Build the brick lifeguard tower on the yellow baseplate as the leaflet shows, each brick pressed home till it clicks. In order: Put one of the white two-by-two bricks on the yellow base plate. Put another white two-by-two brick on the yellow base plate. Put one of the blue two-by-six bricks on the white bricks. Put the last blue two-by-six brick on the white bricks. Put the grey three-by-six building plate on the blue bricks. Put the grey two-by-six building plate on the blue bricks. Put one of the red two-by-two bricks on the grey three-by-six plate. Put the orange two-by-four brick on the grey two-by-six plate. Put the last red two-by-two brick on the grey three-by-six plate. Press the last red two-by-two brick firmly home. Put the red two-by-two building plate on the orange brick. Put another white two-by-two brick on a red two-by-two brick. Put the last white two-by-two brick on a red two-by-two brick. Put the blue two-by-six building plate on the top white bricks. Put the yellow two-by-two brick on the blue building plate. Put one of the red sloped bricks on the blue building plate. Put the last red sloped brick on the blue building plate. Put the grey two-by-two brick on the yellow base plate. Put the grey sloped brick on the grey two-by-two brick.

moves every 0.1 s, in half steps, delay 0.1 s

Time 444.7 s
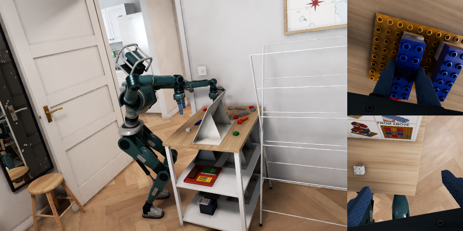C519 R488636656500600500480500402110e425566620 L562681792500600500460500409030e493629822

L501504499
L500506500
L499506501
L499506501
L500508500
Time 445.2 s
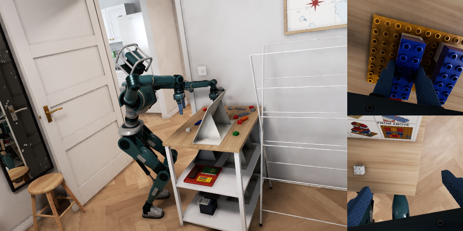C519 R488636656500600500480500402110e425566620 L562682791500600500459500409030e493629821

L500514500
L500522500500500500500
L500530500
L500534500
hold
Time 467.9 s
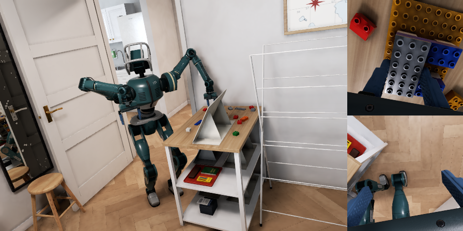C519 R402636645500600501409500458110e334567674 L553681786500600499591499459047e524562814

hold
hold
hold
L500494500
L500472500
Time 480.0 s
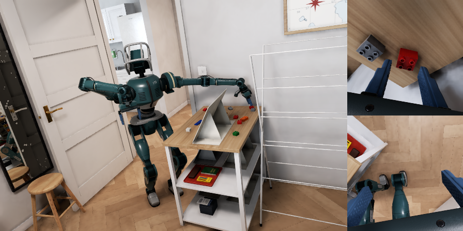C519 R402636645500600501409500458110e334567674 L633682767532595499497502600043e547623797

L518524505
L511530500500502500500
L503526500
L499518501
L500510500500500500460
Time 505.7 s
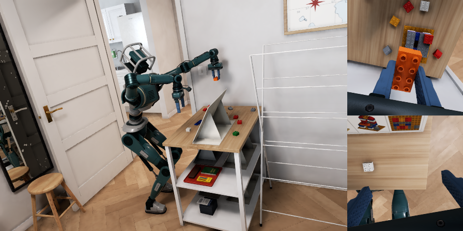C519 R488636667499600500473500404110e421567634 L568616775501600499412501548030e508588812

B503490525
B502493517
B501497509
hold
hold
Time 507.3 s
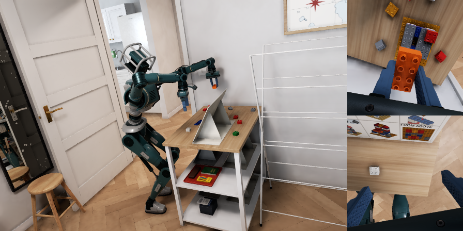C519 R495636669500600500481500402110e432567631 L564637781507600501409506541030e503600826

L492592497505506509500
L497590500501502507500
L506588503497498503500
L511576503496496498500
L513566505494494497500
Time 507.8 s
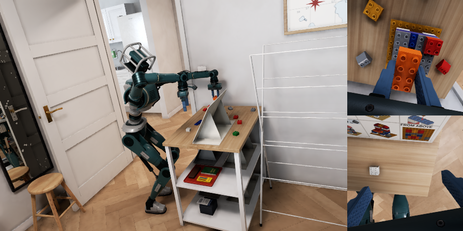C519 R495637669500600500481500402110e432567631 L563662780499600504411497545030e504611824

L513552502494494497500
L511538503494496497500
L507520502
hold
hold
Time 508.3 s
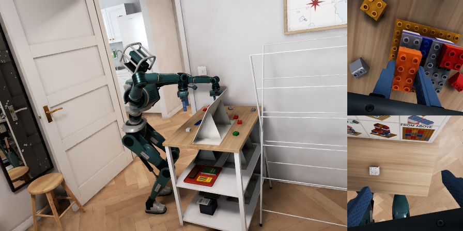C519 R495636669500600500481500402110e432567631 L566674781501600500409501541030e504618824

hold
L499502499
hold
L499504499
L500506500
L500506500
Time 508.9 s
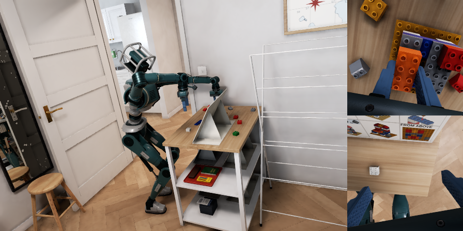C519 R495636669500600500481500402110e432567631 L566675781501600500409501541030e504618824

L500506500
L500506500
L500508500
L500516500
L499524501
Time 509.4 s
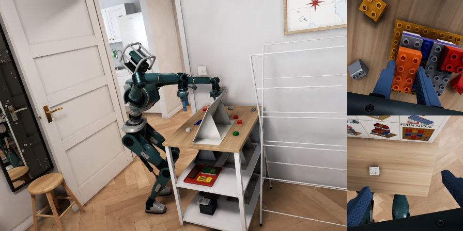C519 R495636669500600500481500402110e432567631 L566676781501600500409501541030e504618823

L499530501500498500500
L499534501
L499530501
L500528500
L499518501
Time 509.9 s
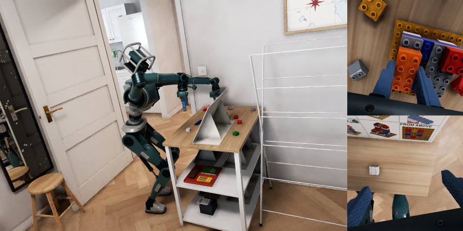C519 R495636669500600500481500402110e432567631 L566677781502600499409502541030e503619823

L499506501
L499504501
hold
hold
hold
L500504500500500500510
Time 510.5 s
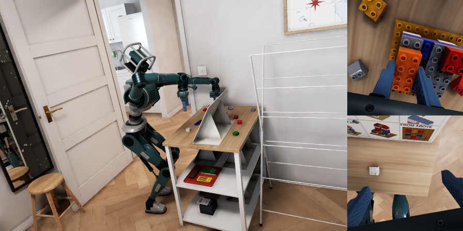C519 R495636669500600500481500402110e432567631 L566677781502600500409502541030e503619824

L500504500500500500509
hold
hold
L500494500e503492500
L500470500e504480502
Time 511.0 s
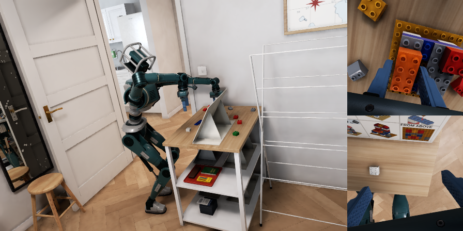C519 R495636669500600500481500402110e432567631 L566677781502600500409502541039e503619824

L499442499500500500513e503468506
L489420494
L479410486
L467408479
L456414473
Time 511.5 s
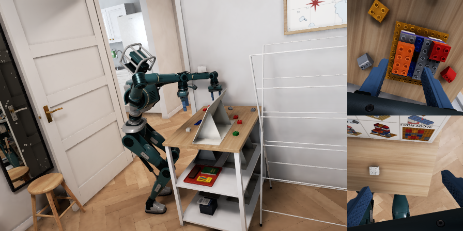C519 R495636669500600500481500402110e432567631 L564661779502600499409502541052e504611826

L445420464
L438428459
L434436458
L431440455e499464496
L426444452e496452496
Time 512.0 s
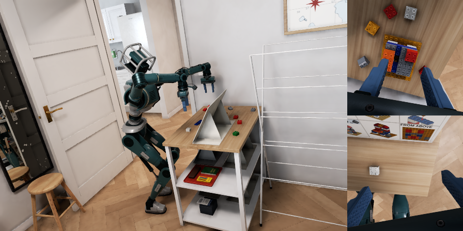C519 R495636669500600500481500402110e432567631 L548640770502600500409502541052e503603828

L421450450e498454489
L421454450e495448486
L422456447e495450480
L420460446e497460473
L417464446e494454470
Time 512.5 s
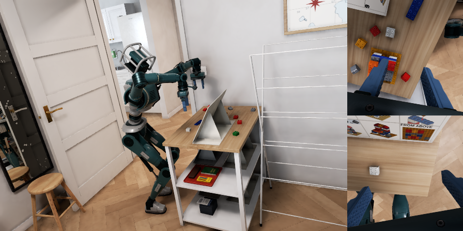C519 R495636669500600500481500402110e432567631 L527626757502600500409502541052e501590825

L417468446500500503500e491450467
L417470446
L419474447
L420480449
L431492455
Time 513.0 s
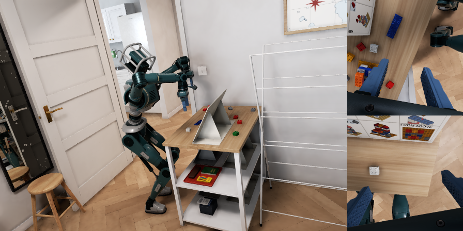C519 R495636669500600500481500402110e432567631 L504617742501600500409501541052e500579815

L445502464
L468504480
hold
L500500500
hold
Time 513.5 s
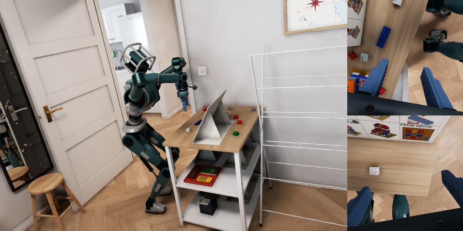C519 R495636669500600500481500402110e432567631 L492616735501600500409501541052e499576808

hold
B499499500
L500500500 B499496500
B498493499
B497491499
B496489499
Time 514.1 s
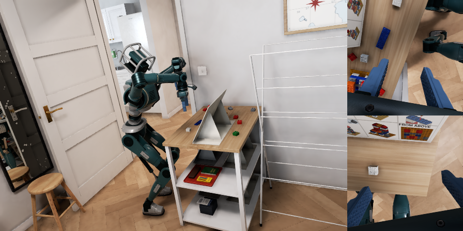C519 R495636668500600500481500402110e431567630 L491617733501600500409501541052e499576806

B495486499
B494483499
B493480499
B493478499
B492476499
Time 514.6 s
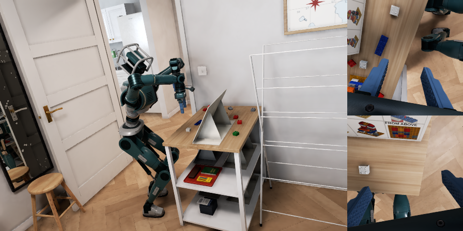C519 R490636660500600500481500402110e426567622 L487617725501600500409501541052e495576799

B491475499
B491473498
B490470498
B489468498
B489467498
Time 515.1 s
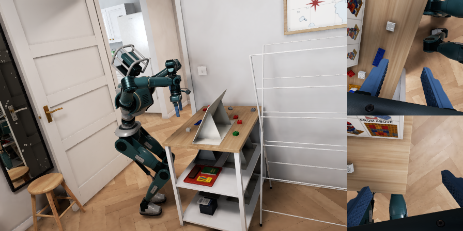C519 R482636646500600500480500402110e418567609 L479617712501600500409501542052e487576785

B488466498
B488464498
B488463498
B487463498
B487462498
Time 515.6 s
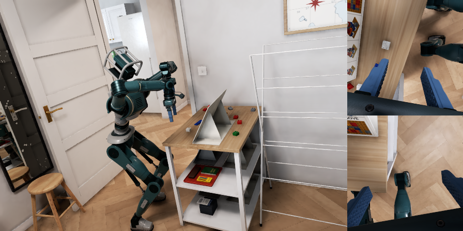C519 R471636627500600500479500402110e407567591 L469616693501600500409501542052e478576766

B487461498
B487461498
B486461498
B486460498
B486461497
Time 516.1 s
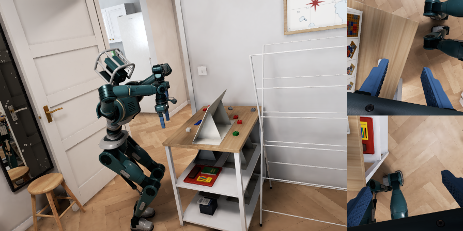C519 R459637607500600500478500402110e394567571 L457617673501600500410501543052e467576746

B487461497
B487462498
B487462498
B487463498
B488464498
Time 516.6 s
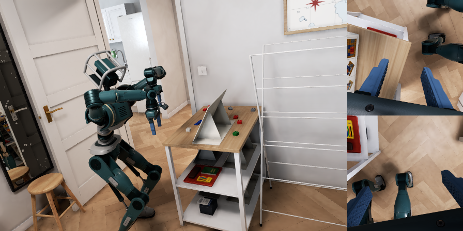C519 R446636587500600500478500403110e382567551 L445617653501600500410501544052e455576726

B489465498
B489467498
B489469498
B489470498
B490472499
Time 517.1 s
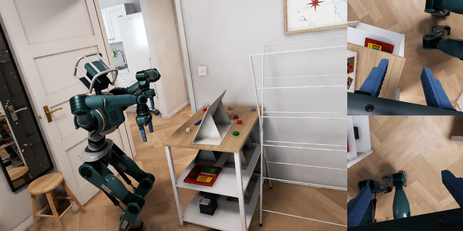C519 R435637569500600500477500403110e370567534 L435617635501600500410501545052e445576708

B491474499
B492476499
B493478498
B494480498
B494483499
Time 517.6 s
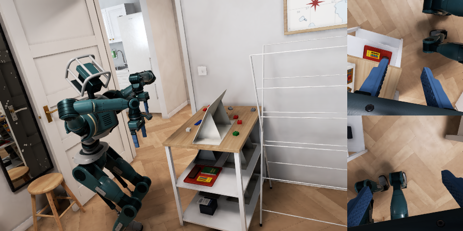C519 R427636556500600500476500403110e362567522 L427616622501600500411501545052e438576695

B495485500
B496488500
B497491499
B497493499
B498495500
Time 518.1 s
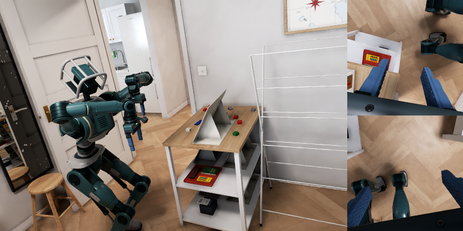C519 R423637549500600500476500403110e357567515 L423617615501600500411501545052e434576688

hold
B503499500
B508499499
B513497499
B518495499
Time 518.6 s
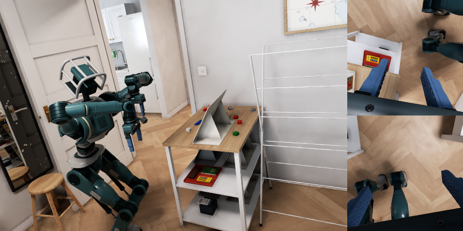C519 R423636548500600500476500403110e358567513 L423616614501600500411501545052e434576686

B523493499
B528492499
B534491499
B538490499
B542489498
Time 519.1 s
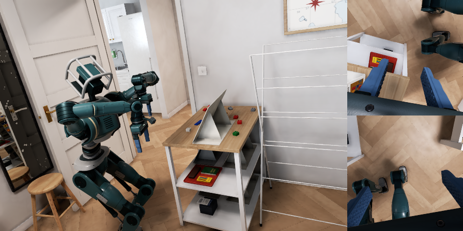C519 R435636540500600500476500403110e370567506 L435616606501600500411501546052e447576679

B546488498
B550486498
B554485498
B557484497
B560484497
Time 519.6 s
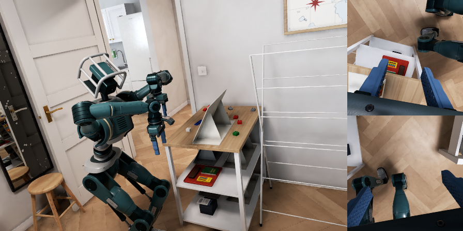C519 R458636527500600500475500403110e393567493 L459616593501600500411501546052e471576665

B563483497
B565483497
B566482497
B568481497
B570481497
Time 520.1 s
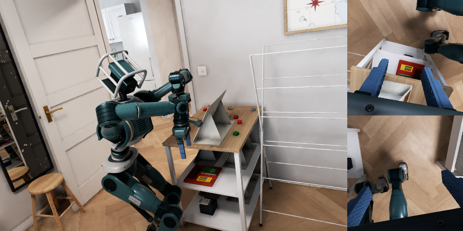C519 R489636508500600500474500404110e423567475 L490616574501600500412501547052e503576646

B571481497
B571481497
B570481497
B570481497
B570481497
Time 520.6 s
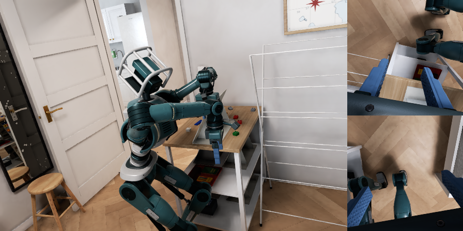C519 R523637487500600500473500404110e456567455 L525617553501600500413501548052e539576625

B569482497
B566482497
B564483497
B563483498
B560484498
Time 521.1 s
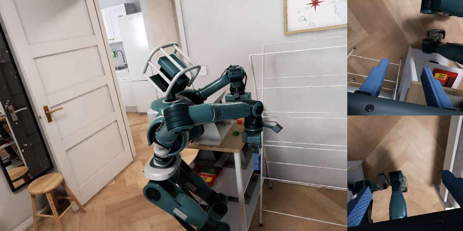C519 R555636466500600500471500404110e488567435 L558616532501600500413501549052e572576604

B557485498
B553486497
B550486498
B546487498
B541489498
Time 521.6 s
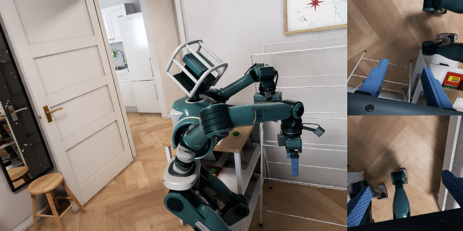C519 R581636449500600500471500404110e514567418 L585617515501600500413501550052e600576587

B537490498
B532491499
B528493499
B522494499
B517495499
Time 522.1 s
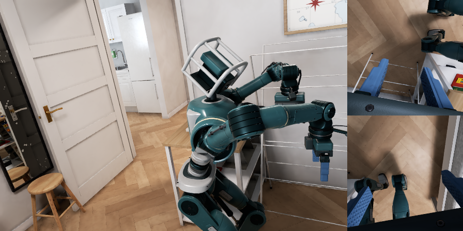C519 R598637438499600500470500405110e531567407 L602617503501600500414501551052e618576575

B512497499
B507498500
hold
hold
hold
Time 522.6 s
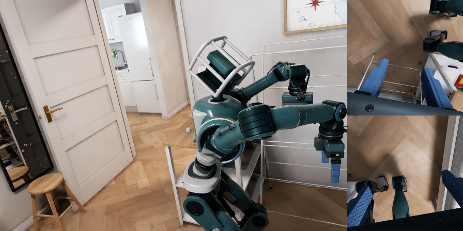C519 R603637434499600500470500405110e536567404 L607617500501600500414501551052e623576572

hold
hold
hold
hold
Le507518493
Le516540485
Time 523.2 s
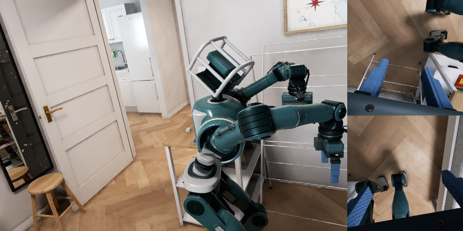C519 R603636434500600500470500405110e535567404 L607616500501600500414501551052e623576572

Le518550481
Le517556477
Le514556477
Le508536482
hold
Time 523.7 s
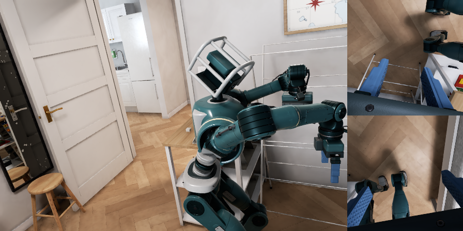C519 R603637434500600500470500405110e535567404 L607616500501600500414501551052e627590567

hold
hold
hold
L504524516493512507500e507518534
L506550533484526512500e514548571
L507568546480538516500
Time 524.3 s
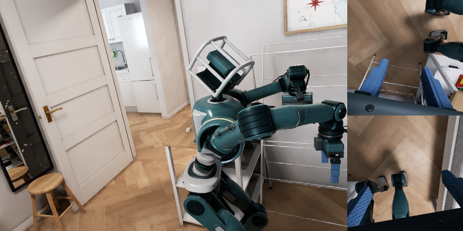C519 R603637434500600500470500405110e535567404 L607618501499600498416500554052e628593569

L504576545475544517500
L501580545475544515500
L499580547475542512500
L499580547476542509500
L501582548477540505500
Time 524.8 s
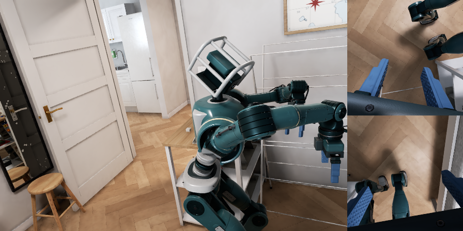C519 R603636434500600500470500405110e535567404 L608639514481596480442505581052e628616593

L501580548479536501500
L501580548480536499500
L502582550482534495500
L504582551483530491500
L504578551485526487500
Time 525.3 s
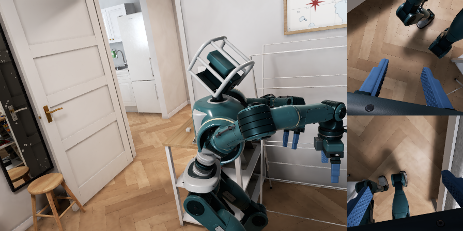C519 R603636434500600500470500405110e535567404 L609662527471591470474523594052e615631616

L502578555486526485500
L502578558489524483500e445492561
L502576561490522480500
L502570564492520477500
L500566571495518474500
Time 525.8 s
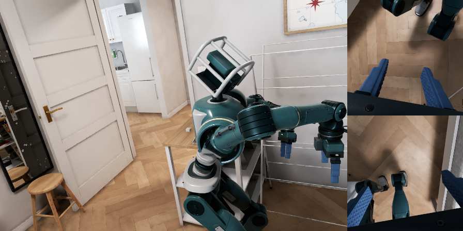C519 R603637434500600500470500405110e535567404 L610683542477591465500536593052e600632634

L500562574498518472500
L498558581501516469500
L498548586504514469500
L496538590508514468500
L493528593511516468500
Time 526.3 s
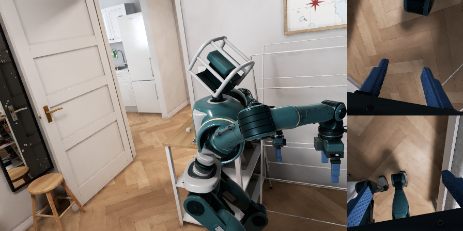C519 R603636434500600500470500405110e535567404 L610700564496594466525534591052e585621646

L493518596514514468500
L490508599517514468500
L489500597518514470500
L487490599519514474500
L487482599522514477500e450430499
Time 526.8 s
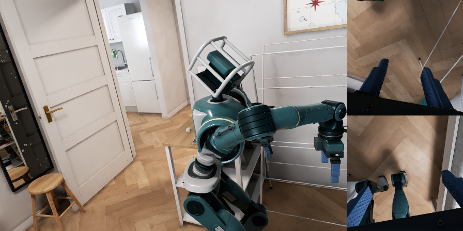C519 R603636434500600500470500405110e535567404 L608704590522595478545511589052e572601651

L486476597522514480500e445436496
L486470594522516483500e441438492
L485466593522518485500e445438485
L485464593523518487500
L482464593524520491500
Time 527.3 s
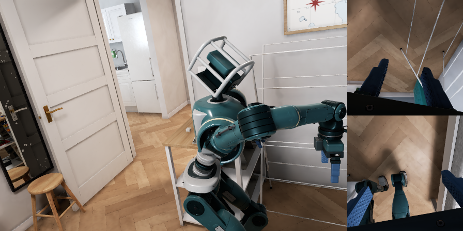C519 R603637434500600500470500405110e535567404 L605697616537592492557484581052e557582650

L482462593521522494500
L482462590520524498500
L483462591521524499500
L483466591521528502500
L482468590520532506500
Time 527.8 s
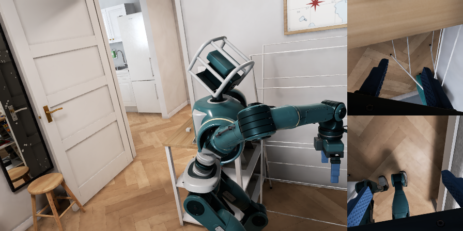C519 R603637434500600500470500405110e535567404 L600687642542591503571465561052e547568643

L482472593518536511500
L483476591516538515500
L483484591515542516500e520498501
L485490590512546519500e522510509
L485498584509546522500
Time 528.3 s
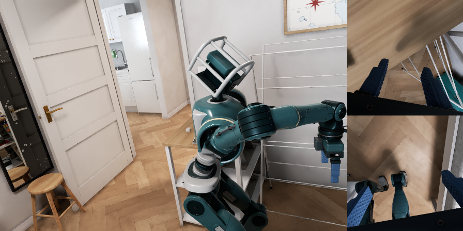C519 R603636434500600500470500405110e535567404 L595680667534594505590466526052e547563640

L487502574506540521500
L489504559506534519500
L492504545505528514500
L496504525502514509500
hold
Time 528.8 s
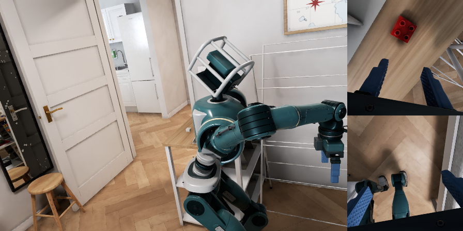C519 R603636434500600500470500405110e535567404 L592680685518598502598482490052e553570644

L500500500500500500500
hold
hold
L499504517501510507500
L496510534501522513500
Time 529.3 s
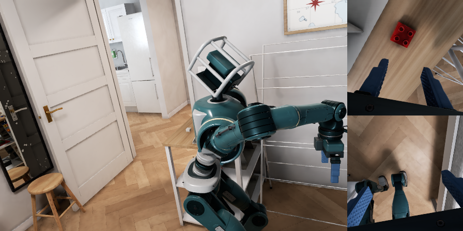C519 R603636434500600500470500405110e535567404 L592680687516599501598484487052e553571645

L496512539499526517500e512538519
L497510538499526517500e506542519
L499508534501522513500
L499508525501518510500
L499504514500510506500
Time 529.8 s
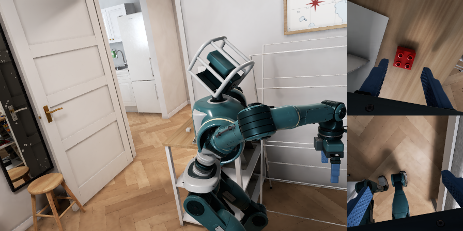C519 R603637434500600500470500405110e535567404 L591683697502600499594498465052e557580649

hold
hold
hold
L500516500500498500500
L500528500
L500530500500498500500
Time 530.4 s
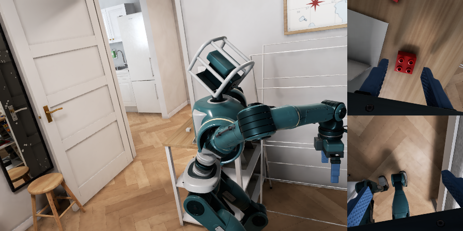C519 R603636434500600500470500405110e535567404 L591684698501600499593499463052e559582650

L499524501
L500518500
L500510500
L500504500
hold
